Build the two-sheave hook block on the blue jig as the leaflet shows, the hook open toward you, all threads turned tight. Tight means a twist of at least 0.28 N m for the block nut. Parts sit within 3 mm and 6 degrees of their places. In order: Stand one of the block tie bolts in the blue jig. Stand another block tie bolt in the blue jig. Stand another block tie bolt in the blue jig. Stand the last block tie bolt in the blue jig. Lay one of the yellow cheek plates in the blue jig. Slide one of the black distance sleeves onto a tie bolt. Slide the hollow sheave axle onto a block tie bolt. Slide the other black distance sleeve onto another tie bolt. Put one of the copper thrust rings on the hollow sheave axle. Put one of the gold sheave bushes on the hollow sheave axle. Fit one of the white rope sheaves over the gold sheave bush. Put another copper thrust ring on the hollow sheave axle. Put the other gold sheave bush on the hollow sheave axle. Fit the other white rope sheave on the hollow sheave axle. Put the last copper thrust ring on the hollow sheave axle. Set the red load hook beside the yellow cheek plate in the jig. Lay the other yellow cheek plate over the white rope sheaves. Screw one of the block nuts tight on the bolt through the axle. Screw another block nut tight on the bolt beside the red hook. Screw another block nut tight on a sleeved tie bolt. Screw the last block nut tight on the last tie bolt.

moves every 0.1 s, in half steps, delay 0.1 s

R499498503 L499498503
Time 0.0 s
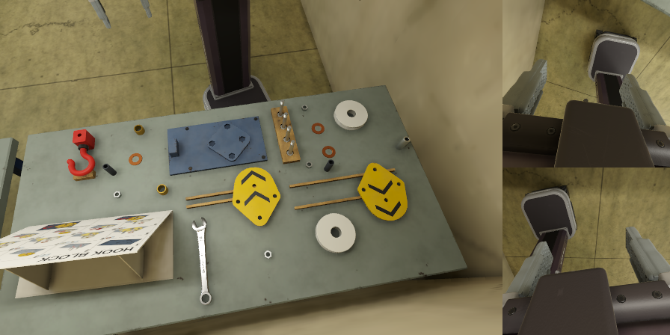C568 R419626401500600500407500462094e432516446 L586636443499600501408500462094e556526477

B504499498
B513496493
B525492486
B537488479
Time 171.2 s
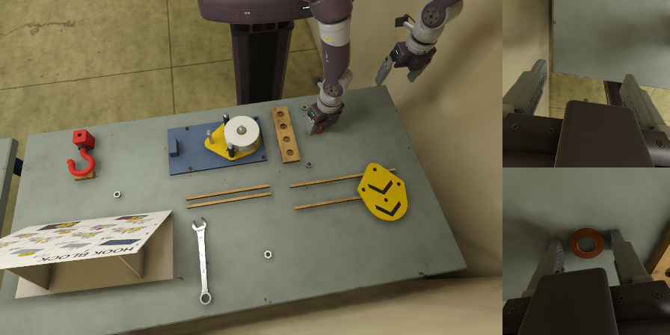C568 R555705370500600500411500454048e528586387 L607672393499600500401499484094e603544398

R498498501500500500460
R499498503500500500490
R499498503500500500490
R498498501500500500490
hold
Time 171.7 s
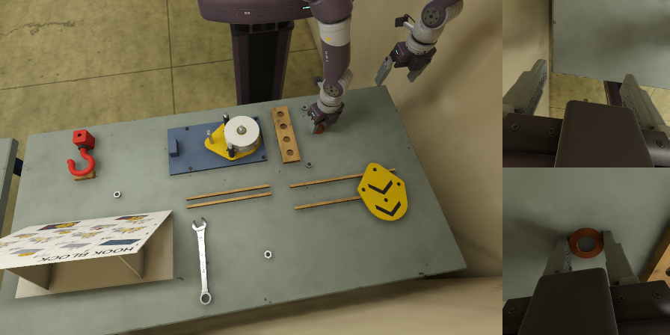C568 R555705370500600500411500454042e529586387 L607672393499600500401499484094e603544398

hold
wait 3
R491480500
R481464498
R460458496500502500500
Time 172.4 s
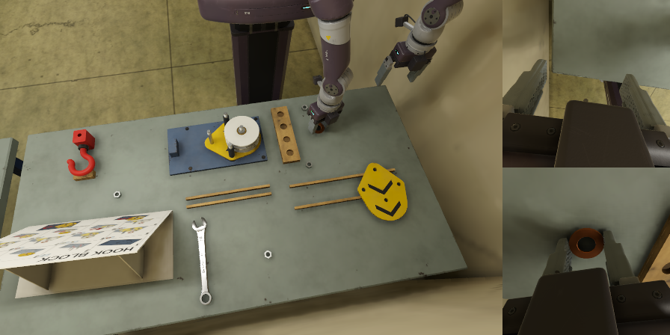C568 R554702369500600500411500454042e527582387 L607672393499600500401499484094e603544398

R440460492500504500500
R419458487500506500500
R407458484501508502500
R402456483501508502500
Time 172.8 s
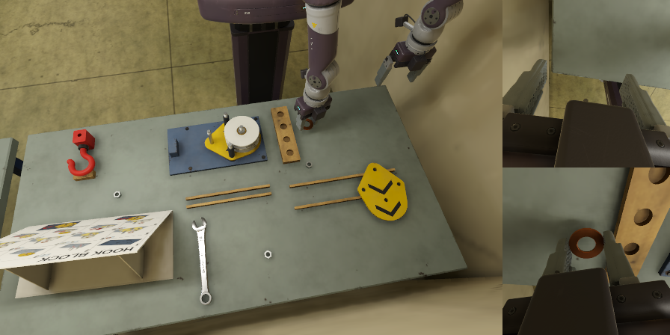C568 R539693367501600500409501458042e519571383 L607672393499600500401499484094e603545398

R399456482501508502500
R400456484501508502500
R398456484501508502500
R397456483499508503500
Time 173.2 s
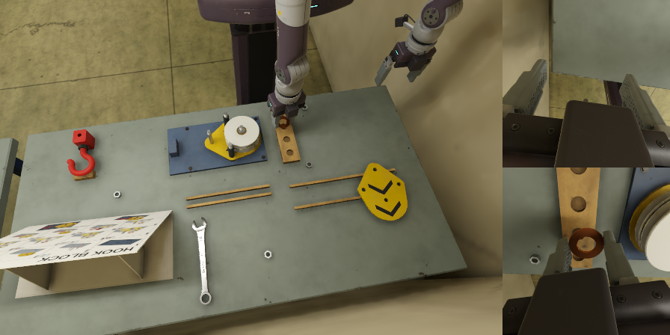C568 R518684363501600500407501463042e505560378 L607672394499600500401499484094e603545398

R399456482499508503500
R407460484501508502500
R417466486501506502500
R428482487501504502500
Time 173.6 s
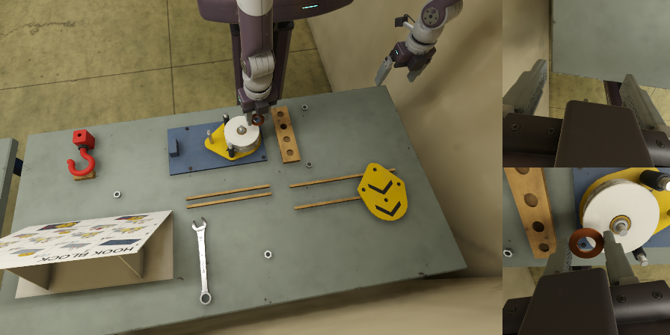C568 R501677359501600500405501468042e494553376 L607672394499600500401499484094e603545398

R444500490499504503500
R464514496
R484520499
hold
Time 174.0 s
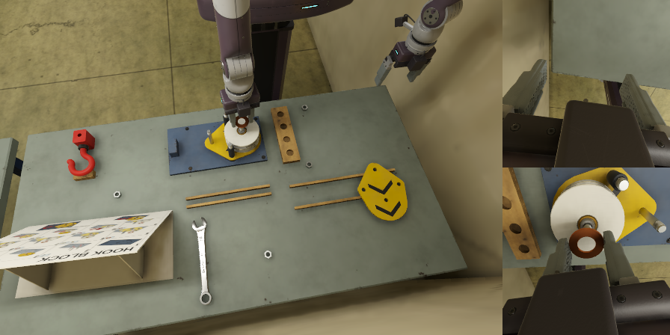C568 R491678358500600500405500470042e485553373 L607672393499600500401499484094e603545398

hold
hold
hold
R499514498
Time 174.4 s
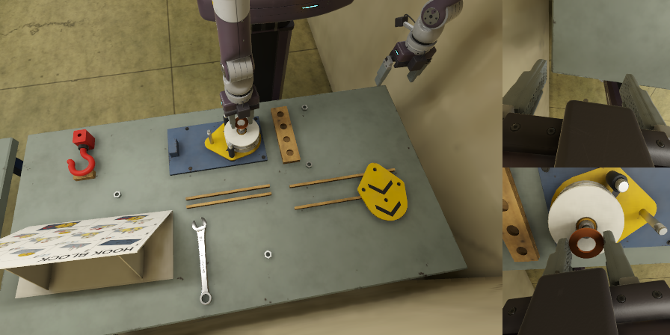C568 R491678357500600500405500470042e486553373 L607672394499600500401499484094e603545398

R500528496
R498534496
R497530499
R498520501
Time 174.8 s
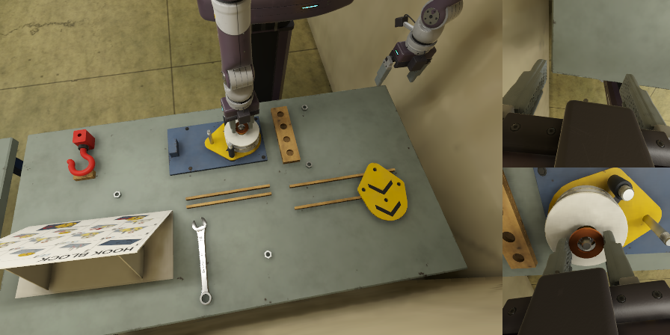C568 R491685356500600500405500470042e486559370 L607672393499600500401499484094e603545398

R499510503
R499506503
R499504503
R498502501
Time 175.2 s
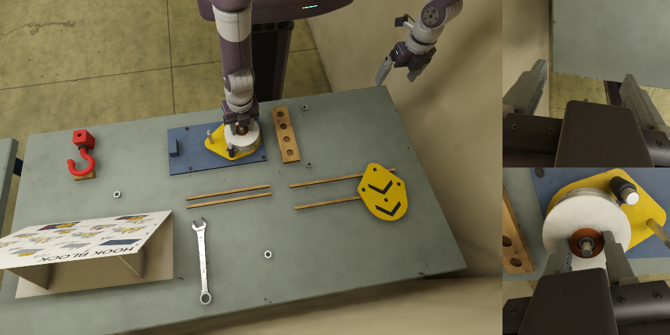C568 R491687357500600500405500470042e487561369 L607672394499600500401499484094e603545398

hold
hold
hold
R499500503500500500515
hold
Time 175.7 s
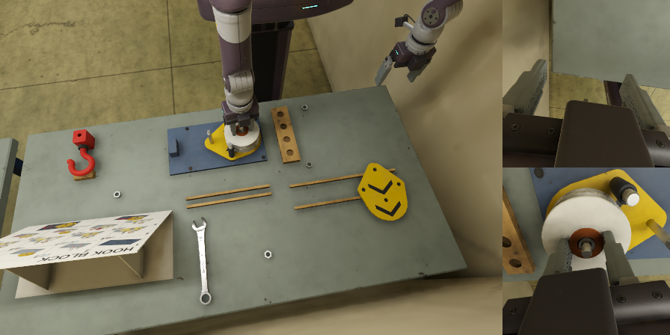C568 R491687356500600500405500470042e487561369 L607672393499600500401499484094e603545398

hold
hold
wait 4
R498486501
R498472501
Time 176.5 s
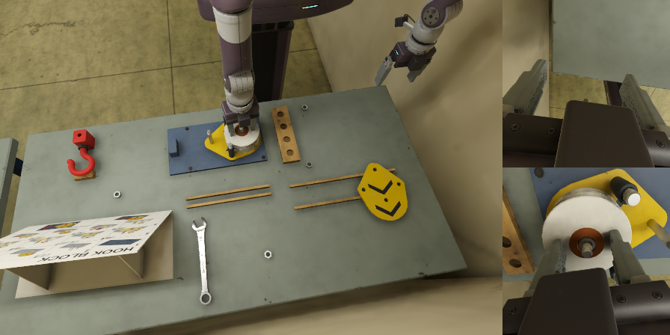C568 R491687357500600500405500470057e487561369 L607672393499600500401499484094e603545398

R496464502
R497462504
R498470501
R498480501
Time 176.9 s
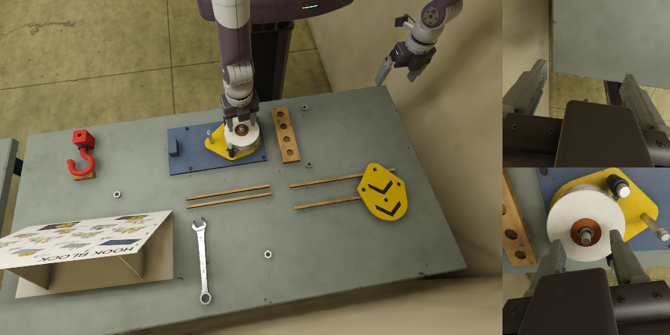C568 R491680357500600500405500470057e486555371 L607672394499600500401499484094e603545398

R498490501
hold
hold
R487496502500498500506
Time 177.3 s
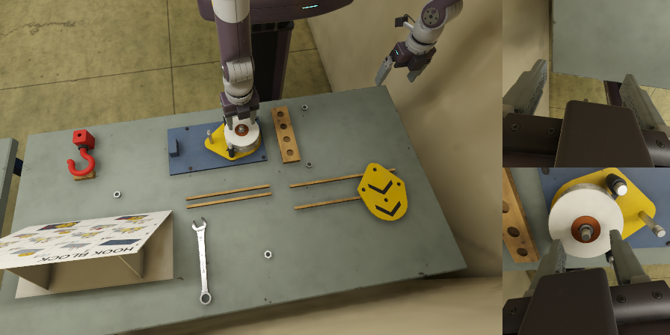C568 R491678356500600500405500470057e485553372 L607672393499600500401499484094e603545398

R477494503500494500500
R470496502499490498500
R467498501499490498500
R467500501500490500500
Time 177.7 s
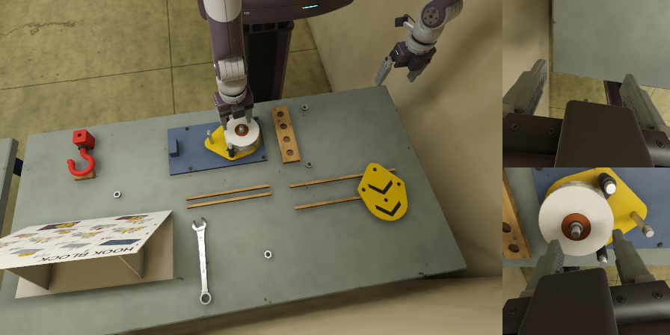C568 R485677357501600500407500464063e481552372 L607672394499600500401499484094e603545398

R467502501501490502500
R462502501500488500500
R456502502500486500500
R436504501500480500500e452504502
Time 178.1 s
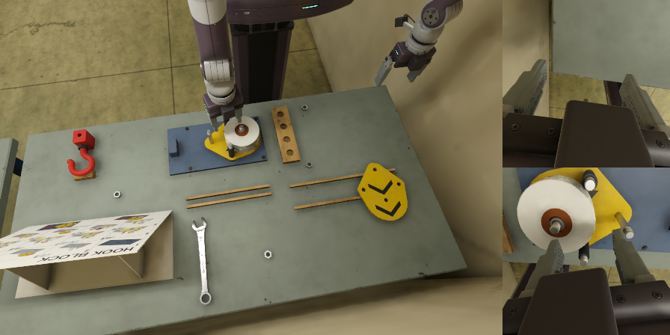C568 R479678356501600500410500457063e477552371 L607672393499600500401499484094e603545398

R413506501500474500500e435508504
R397506501500470500500e421510504 Le500500500
R390506500500466500500e417510504 Le502500499
R386508501500464500500
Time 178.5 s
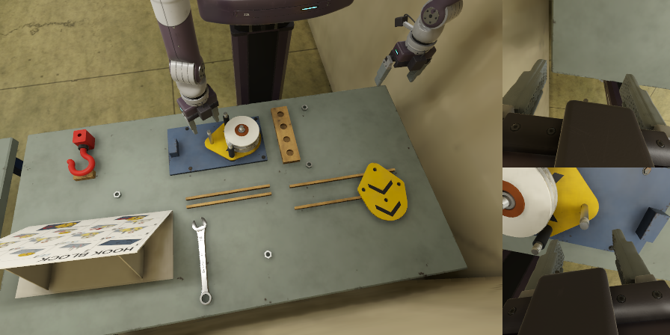C568 R457680356501600500422501438063e459555372 L607672394499600500401499484094e603545398

R384508501499464503500
R384508501499464503500
R386508501499464503500
R384508501499464503500
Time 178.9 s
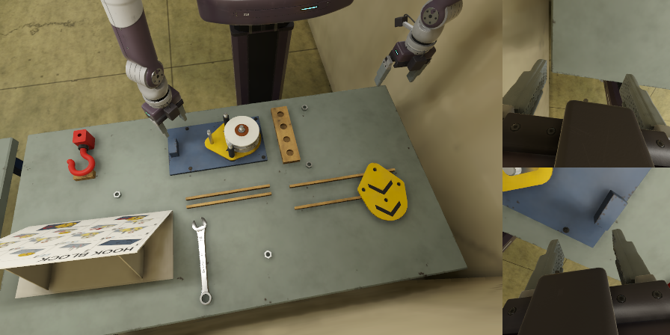C568 R436681356502600500438501421063e446557374 L607672394499600500401499484094e603545398

R384508501499464503500
R384508501499464503500
R386508500499464503500
R383508499499462503500
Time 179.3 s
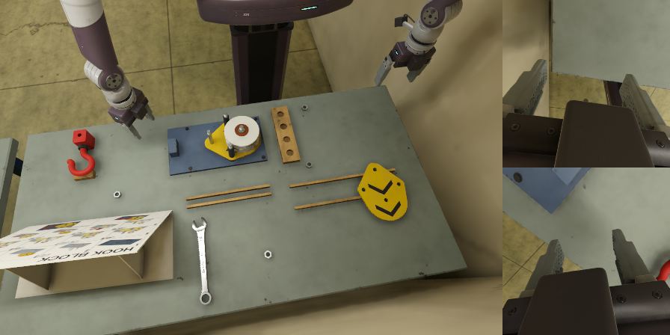C568 R409684356502600500464500407063e427563378 L607672393499600500401499484094e603545398

R383506499499462503500
R386506500499464503500
R388506501499466503500
R390506500499466503500
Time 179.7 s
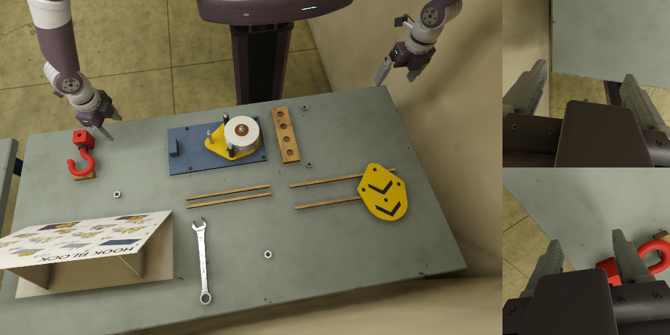C568 R388685356502600500487500401063e418569380 L607672393499600500401499484094e603545398

R396506499499468503500
R411506500499472503500
R428504500499478503500
R451502500499484503500
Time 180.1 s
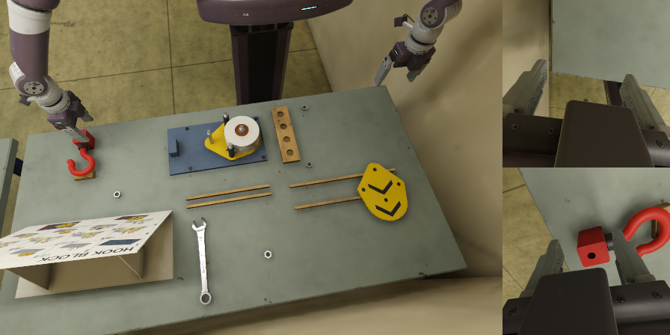C568 R368687356502600500510500400063e408579383 L606671393499600500401499484094e603545398

R469500500499490503500
R485498501501496502500
hold
hold
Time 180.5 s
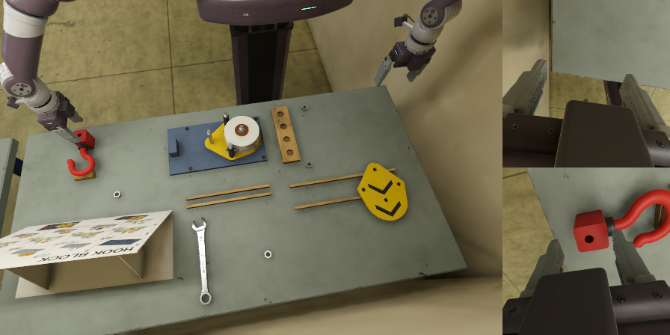C568 R362687355501600500516500401063e405584384 L606671393500600500401499484094e603545398

hold
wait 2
R504496503
hold
R504498503
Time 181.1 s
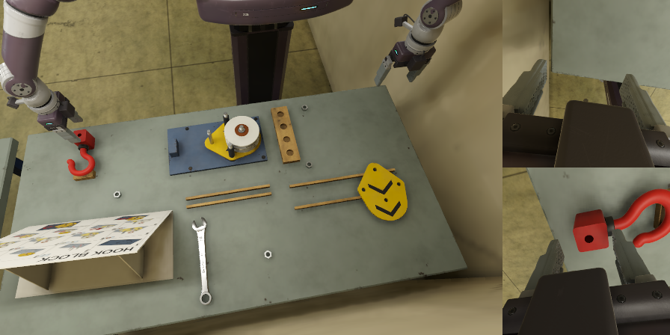C568 R362687355501600500516500401063e405584384 L606671393500600500401499484094e603545398

hold
hold
R497508495498498501500
R494520488
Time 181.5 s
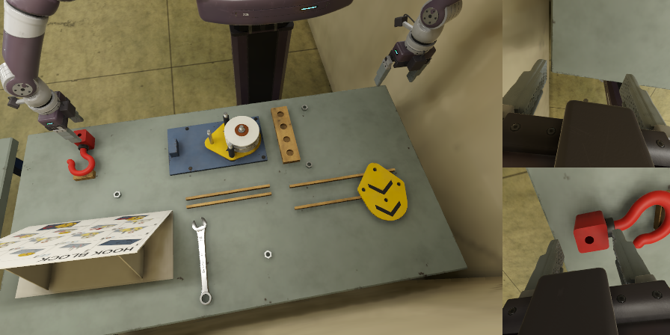C568 R362687355501600500516500401063e405585384 L606671393500600500401499484094e603545398

R495528491
R497526499
R501520502
R501510502
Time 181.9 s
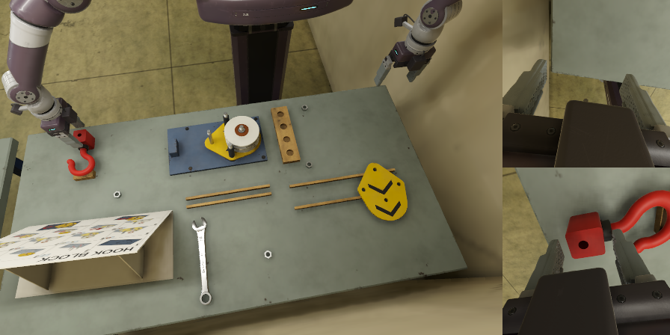C568 R361693354501600500517500401063e405590383 L606671393500600500401499484094e603545398

hold
hold
hold
R501498502500500500460
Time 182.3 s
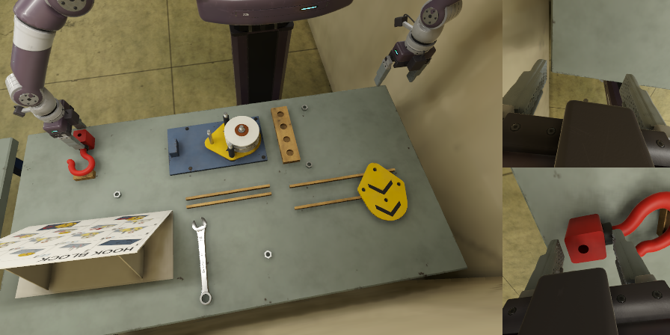C568 R361694353500600500517500401063e405592383 L606672393500600500401499484094e603545398

R501498502500500500460
R502498504500500500460
R501498502500500500490
R501498502500500500490
R501498502500500500490
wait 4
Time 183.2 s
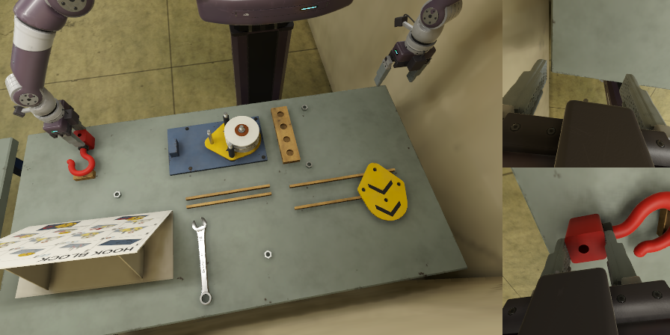C568 R361694353501600500517500401045e405592383 L606671393500600500401499484094e603545398

R504484503
R506468504500502500500
R518452500498508501500
R535446498496516502500
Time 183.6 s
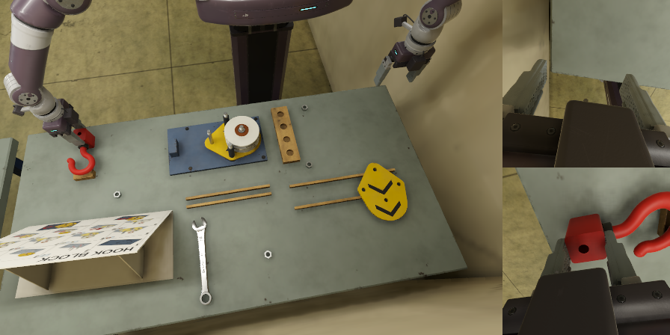C568 R362692354501600502515502401045e405590383 L606671393500600500401500484094e603545398

R554448500498522501500
R565458501497528499500
R576466500496532497500
R580470500497536499500
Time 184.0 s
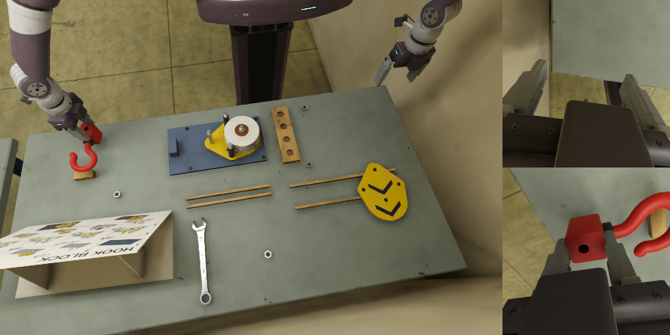C568 R374684354500600501497501400045e410577382 L607672393500600500401499484094e603545398

R585468500497536499500
R586468501497536499500
R586468501497538499500
R586468501497538499500
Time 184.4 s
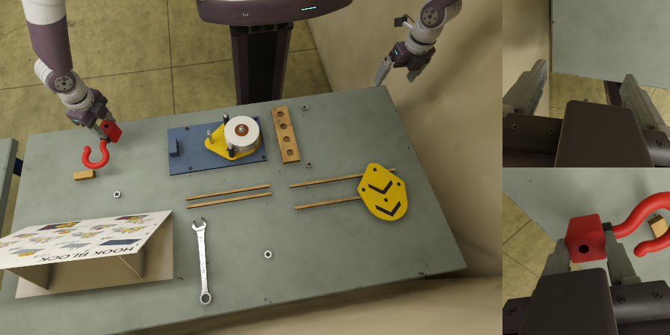C568 R391680353500600501469501405045e419566380 L606671393500600500401500484094e603545398

R586470501497536499500
R586470501497536499500
R586470501497536499500
R588468500497538499500
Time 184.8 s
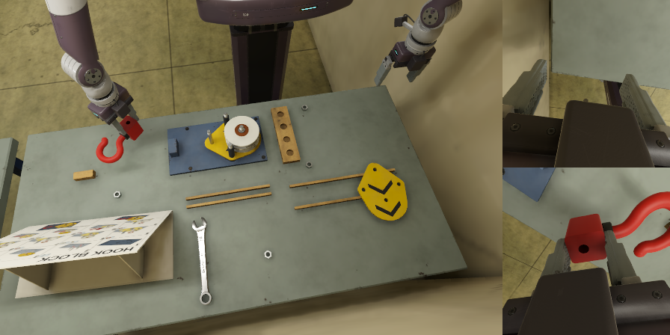C568 R409675353500600501444501417045e429557379 L606671393500600500401500484094e603544398

R589470502498538501500
R586470501498536501500
R589470502497536499500
R589470502497536499500e560476508 Le504500498
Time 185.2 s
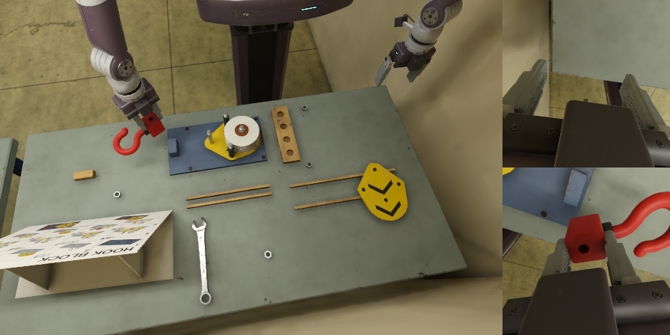C568 R428671354500600501423501436045e440550378 L607671393500600500401500484094e603544398

R587472503498536501500
R584470502498536501500
R580470502498534501500
R575474502498532501500
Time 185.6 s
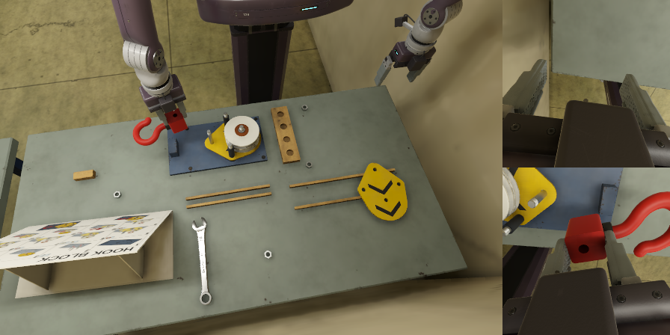C568 R448665354501600501407501462045e455544380 L607672393499600500401499484094e603544398

R566478502498528501500
R557482502498524501500
R541494502499518503500
R530506501499512503500
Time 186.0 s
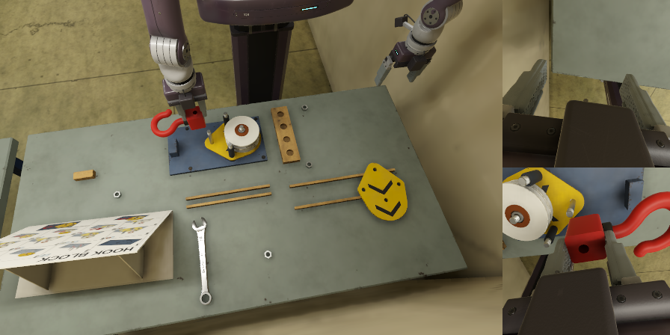C568 R460663354501600500402501479045e461542381 L607672393499600500401499484094e603544398

R516512501499506503500
R505510502
R501502502
R498494501
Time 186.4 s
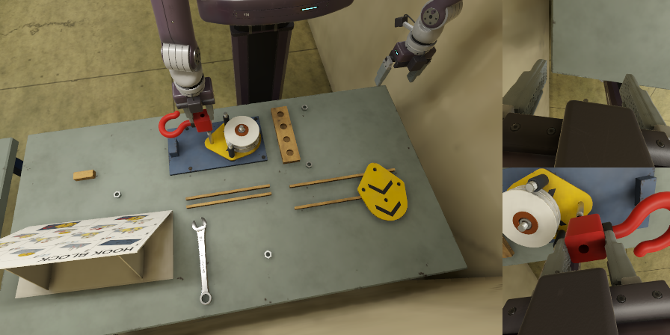C568 R463667354501600501401501483045e464544378 L607672393499600500401499484094e603544398

hold
hold
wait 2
R496492502498502505500
hold
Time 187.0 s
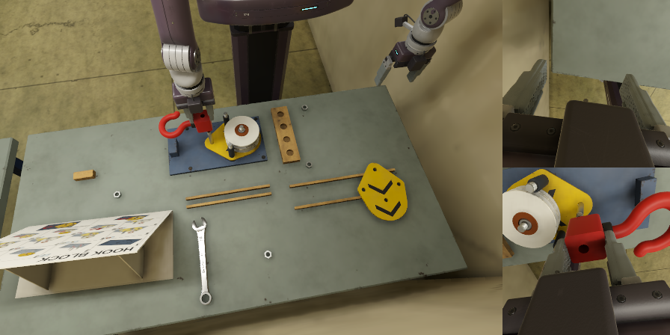C568 R463667354501600501401501483045e464544378 L607672393499600500401499484094e603545398

R497492504499500503500
hold
hold
R498492501
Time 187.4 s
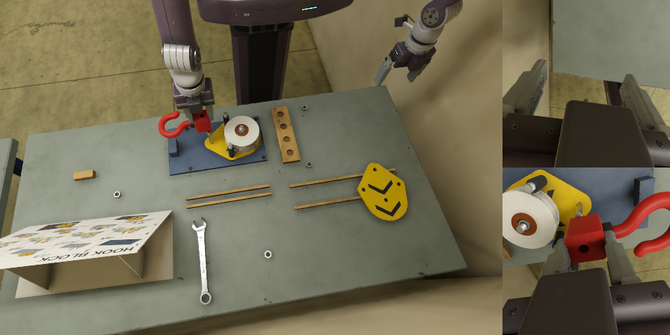C568 R463667354501600500401501483045e464544378 L607672393499600500401499484094e603545398

R502494499
R504498496
R507502492
R509504491
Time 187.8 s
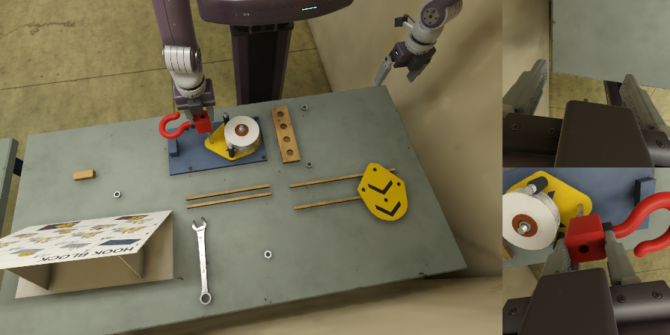C568 R463668353501600500401501483045e465546377 L607672393499600500401499484094e603545398

R508502494
R502502499
R499502503
R497500504
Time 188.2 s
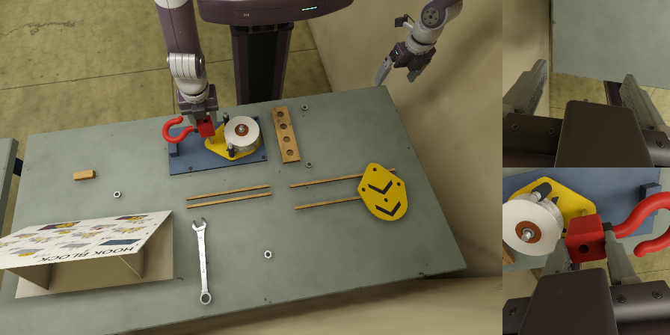C568 R465671352501600500401501483045e466548375 L607672393499600500401499484094e603545398

R498496501
R498494501
hold
hold
